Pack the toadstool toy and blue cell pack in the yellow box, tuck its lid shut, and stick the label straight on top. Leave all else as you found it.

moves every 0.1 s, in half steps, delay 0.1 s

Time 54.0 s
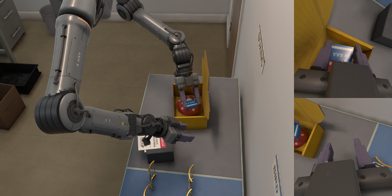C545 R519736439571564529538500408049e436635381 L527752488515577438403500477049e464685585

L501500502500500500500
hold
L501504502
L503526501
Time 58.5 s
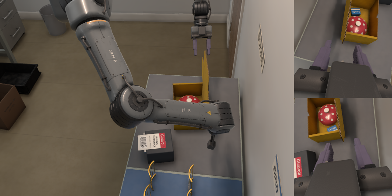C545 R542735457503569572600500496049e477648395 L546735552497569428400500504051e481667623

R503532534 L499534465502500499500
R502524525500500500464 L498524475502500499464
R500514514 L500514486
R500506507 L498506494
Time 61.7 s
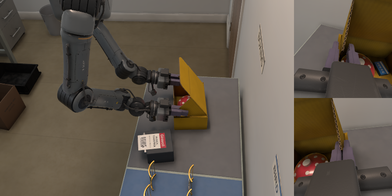C545 R522754481598521496496500400006e423683445 L524754529598521495495500400020e421683571

L454490510
L447484524503506501500
L455480541505512504510
L481472567510522505500
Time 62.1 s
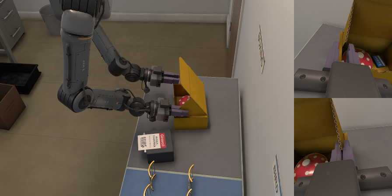C545 R522754480598521496496500400006e423683445 L515752533597522493492502400020e414681576

L507458578514534508528
L538440561518544510500
L559426529522550512536
L570418506522552512500
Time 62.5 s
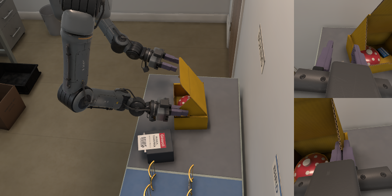C545 R522754481598521496496500400006e423683445 L518741546590531470465511407050e411676607

L569418497522552512527
L565418483523556514500
L557424464526560515500
L544438439527560516500
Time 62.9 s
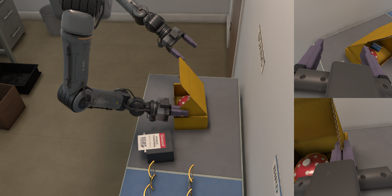C545 R522754481598521496496500400006e423683445 L532723544568547444430520432084e430669633

L529454418527560516500
L515466400525560517500
L507474391524558516500
L498484388523554514500
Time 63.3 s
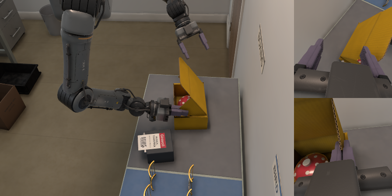C545 R522754481598521496496500400006e423683445 L538714526533566432406521474084e462668633

L488492394520548513500
L476510421514530510500
L463528450506512506495
L457536477
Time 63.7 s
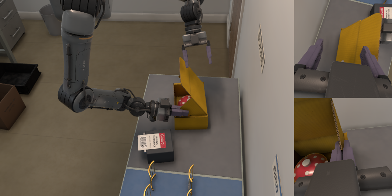C545 R522754480598521496496500400006e423683445 L535714506508576436401514504084e487669613

L461534494
L468538501
L472546501
L477552501499500498496
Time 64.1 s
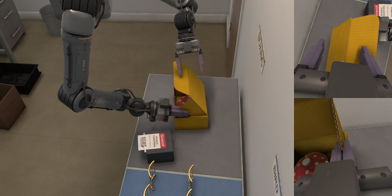C545 R522755481598521496496500400006e423683445 L527722505507576436401513505079e483672612

L477552501499500498485
L482550502
L494544502500498500489
L499538498
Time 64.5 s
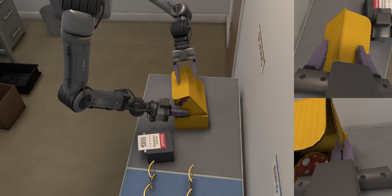C545 R522754481598521496496500400006e423683445 L523732505507576435401513505057e477674613

L506530498501500497497
L510522501
R500500500 L506520501
L503516501
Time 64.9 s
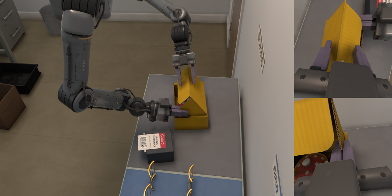C545 R522754481598521496496500400006e423683445 L524737505508576435401514505050e476675612

L501510502501498502500
L500508500
hold
hold
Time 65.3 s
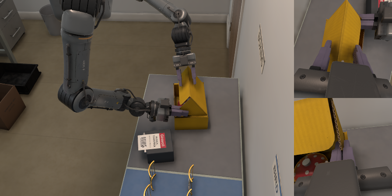C545 R522754481598521496496500400006e423683445 L525738505508576435401514504050e476675611

R500498500500500500513
hold
hold
hold
R493502500
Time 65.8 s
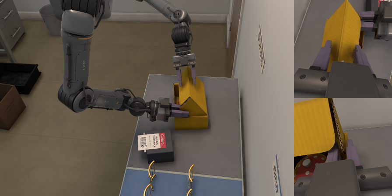C545 R522754481598521496496500400019e423683445 L524738505508576436401514504050e476675611

R471496502
R448488500
R431480489
R427474475496498500507
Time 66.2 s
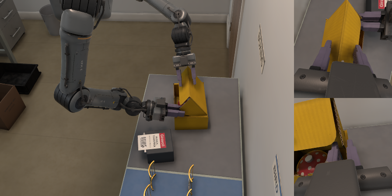C545 R516753481598521496496500400019e419681444 L524738505508576436401514504050e476675611

R419470459483494503500
R412472447469490510519e458454422 L498504501499500498500
R408486447450484518500e469452420 L494510502499500491500
R409498453436478522523 L487518501500500481500
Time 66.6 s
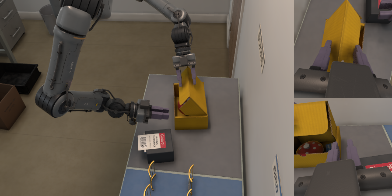C545 R499747472597525498501487401026e408673431 L524738505508576435401515504050e476675611

R414506462433472521500 L478528502497500469500
R422510462433470521510 L473534503497498462500
R429514462435468520500 L473538503498498459500
R435518465435466520503 L478538502497500457500
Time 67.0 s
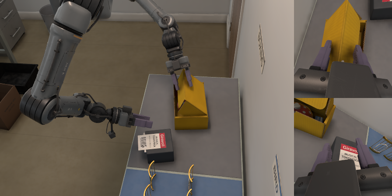C545 R482747464593537500521448417056e405663417 L521742505521572434405531505050e466677616

R441526466437462521500 L482538502498500459500
R446532468439460520500 L485532502500498469520
R455534467444462516500 L488518503501498502500
R464532473453466515500 L488508503502500529500e523494502
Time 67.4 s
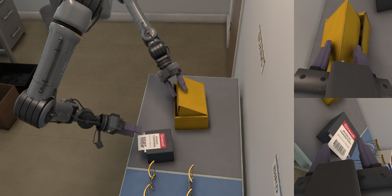C545 R468752456586552503548422460062e406657408 L516750505541562433419558504050e457679616

R477526482465474512500 L489504502502500537500
R485518488477482508500 L487508501501498532500
R490508495488490503500 L482516502502500522500
R496502498 L481526503501500513500
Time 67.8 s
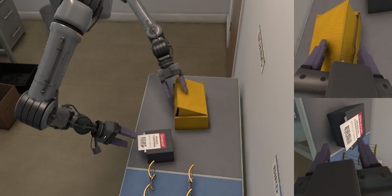C545 R461759450579561504561421501062e408656405 L513752505528570434408540503071e461678616

L482534502
L487536501502500503500
L493530500
L498522501
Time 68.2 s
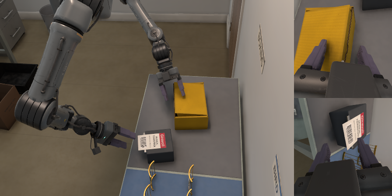C545 R460759450579561504561421503062e408656405 L510758505524572435406534504070e460679614

L498516501
L500506500
L501484502
L509460504498496504471
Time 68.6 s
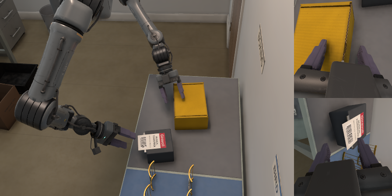C545 R460759450579561504561421503062e408656405 L510761505524572435406534504070e460680612

L535450511493488511500
L562450520488480519460
L579450524485474526460
L583452526485474528460
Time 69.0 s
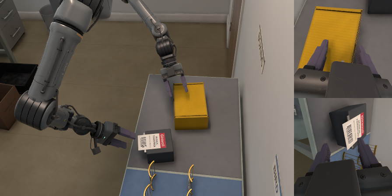C545 R460759450579561504561421503062e408656405 L517752508524571434404527494056e462678616

L574458524485476526460
L562464520488480522470
L544474513490484518500
L531484509493490511500
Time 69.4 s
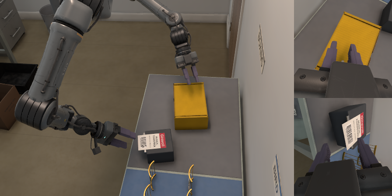C545 R460759450579561504561421503062e408656405 L533742513523568430403506475021e468676616

L515492505
hold
L500500500500500500500
hold
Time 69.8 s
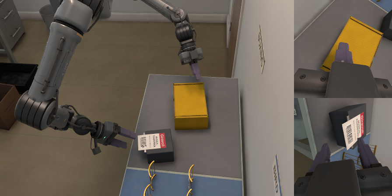C545 R460759450579561504561421503062e408656405 L537740515522567429405500470000e470676616

R504500500
R519500500
R533502500498500501496
R542502502e523508492
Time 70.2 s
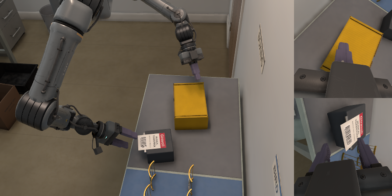C545 R463759450579561504561421503062e409656405 L537740515522567429405500470000e470676616

R540502503500500500494
R534502502
R526500500
R514500500501500502460
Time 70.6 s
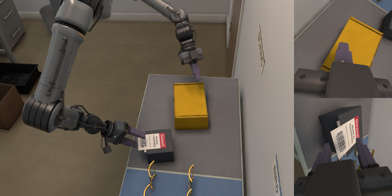C545 R471759450579561504561421503056e413657404 L537740515522567429405500470000e470676616

R506500501500500500460
R502500499500500500460
R500500500500500500472
hold
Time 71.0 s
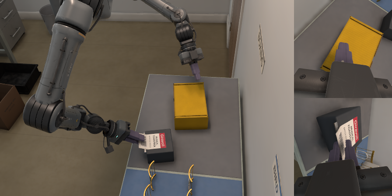C545 R473759450579562504562421503006e414657403 L537740515522567429405500470000e470676616

hold
R500476500
R500448500
R497432499
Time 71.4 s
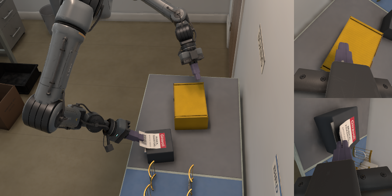C545 R473755450579562504561421503000e414656402 L537740515522567429405500470000e470676616

R499426503
R512434519501500494500
R526448538501502490500
R538476561501504487500
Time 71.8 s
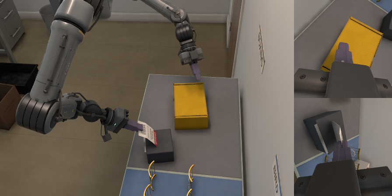C545 R474741453580560504560420503000e414649396 L537740514522567429405500470000e470676616

R550498575499504484500
R557506580500504481500
R561506575501504483500 L500500500
R565506570500504486500
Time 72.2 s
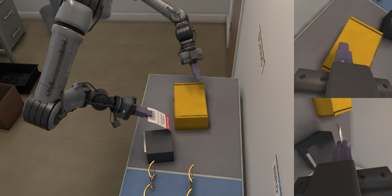C545 R483740467586551502551414501000e411660408 L537740515522567429405500470000e470676616

R568506566500504488500e522556569
R569504568500504488500e529552569
R569504568500502488500
R568506566500502488500
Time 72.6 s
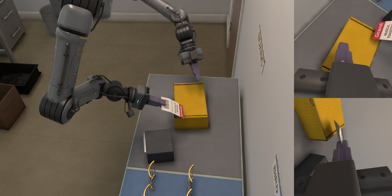C545 R500741484591541498541409499000e415673424 L537740515522567429405500470000e470676616

R568506566501502490500
R565506565499502491500
R559504560499502491500
R547504548500502493500
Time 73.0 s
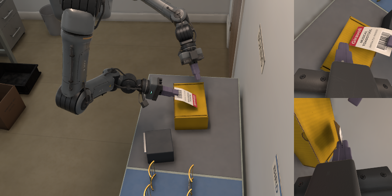C545 R514742499594534497534406499000e422681441 L537740515522567429405500470000e470676616

R533504534
R517502515
R504500502500500500500
hold
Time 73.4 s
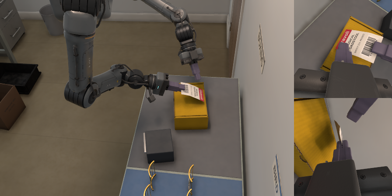C545 R520743505595531496531405499000e427684451 L537740515522567429405500470000e470676616

hold
R500518500 L499512484
R497536499 L500526467500498500500
R492542498 L500534455
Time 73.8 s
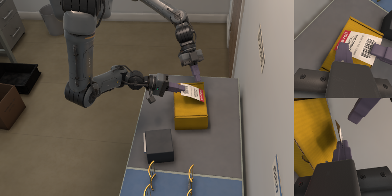C545 R520745505595531496531405499000e427684451 L537742512522567429405500470000e470676615

R487540501500498500500 L501534457
R487538501 L500528462
R490534499 L501524471
R494520502 L499532484
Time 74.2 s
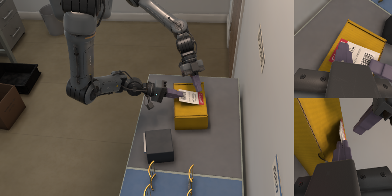C545 R518753505595531497531405499000e427685456 L537748504523567429405500470000e471679606

L500540496
L500536500
L501526502
L501520502
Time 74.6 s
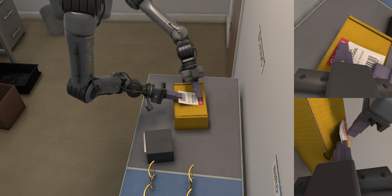C545 R517756505595531497531405499000e428685458 L537756502523567429405500469000e472680601

L498514501
R500500500 L496514500
hold
hold
